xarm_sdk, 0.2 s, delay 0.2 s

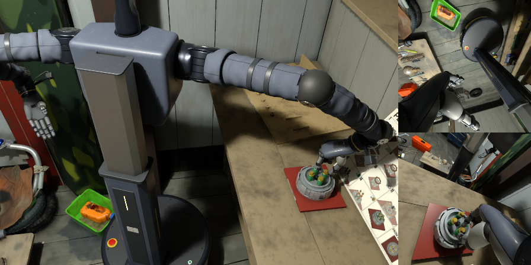R 47 -652 896, 0 -1 -100, 6 100 -1, 7, tips 16 31 124, 16 62 125, 6 45 63, -10 42 57, -22 41 52. L 11 376 912, -63 -77 -9, -1 -11 99, 96, tips 15 12 123, 21 -106 124, 4 -106 125, -13 -107 122, -28 -104 102. Base. Camera -802 -437 1798, 70 19 -69, 25 -97 -1
right.set_servo_cartesian([46.9, -651.8, 895.8, -179.7, 0.0, 176.7])
right.set_gripper_position(65)
right.move_thumb(15.5, 31.3, 123.7)
right.move_index(15.7, 62.3, 124.7)
right.move_middle(6.4, 45.1, 63.2)
right.move_ring(-10.1, 41.5, 57.0)
right.move_little(-21.8, 41.0, 51.6)
left.set_servo_cartesian([11.5, 376.3, 911.9, 95.2, 3.4, -38.6])
left.set_gripper_position(850)
left.move_thumb(15.1, 12.0, 123.1)
left.move_index(21.1, -105.7, 124.2)
left.move_middle(4.0, -106.2, 125.3)
left.move_ring(-12.5, -106.9, 121.5)
left.move_little(-28.1, -104.4, 102.2)
base.move(0.0, 0.0, 0.0)

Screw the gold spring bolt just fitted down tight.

right.set_servo_cartesian([46.1, -651.6, 895.8, -179.8, -0.2, 222.1])
right.set_gripper_position(75)
right.move_thumb(15.5, 30.2, 123.7)
right.move_index(15.7, 63.6, 124.8)
right.move_middle(6.5, 43.0, 72.0)
right.move_ring(-10.0, 40.2, 65.4)
right.move_little(-21.0, 39.6, 57.1)
left.set_servo_cartesian([11.1, 376.5, 911.8, 95.1, 3.4, -38.7])
base.move(0.1, 0.0, 0.0)
